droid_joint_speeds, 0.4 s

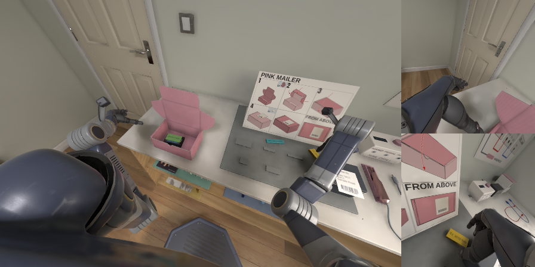R joints -2 47 20 74 -33 -85 36, 620 -361 86, 10 8 -99, 54 -84 -1, 29, tips 15 16 124, 15 77 126, 7 43 74, -10 40 66, -22 39 59. L joints 61 13 -1 124 27 -81 44, 397 482 172, 76 -20 -62, -26 -97 0, 96, tips 15 12 123, 21 -106 124, 4 -106 125, -13 -107 122, -28 -104 102. Torso joints 511. Base. Head 22 50. Camera 105 29 588, 59 24 -77, 38 -93 0

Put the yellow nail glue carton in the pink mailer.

[0.02, 0.00, 0.00, -0.06, -0.02, 0.05, 0.02, 0.70, 0.000, 0.000, 0.000, 0.000, 0.000, 0.000, 0.000, 0.000, 0.000, 0.000, 0.000, 0.000, 0.000, 0.000, 0.000, 0.00, 0.00, 0.00, 0.00, 0.00, 0.00, 0.00, 0.00, 0.000, 0.000, 0.000, 0.000, 0.000, 0.000, 0.000, 0.000, 0.000, 0.000, 0.000, 0.000, 0.000, 0.000, 0.000, 0.000, 0.000, 0.000, 0.000, 0.00, 0.00]
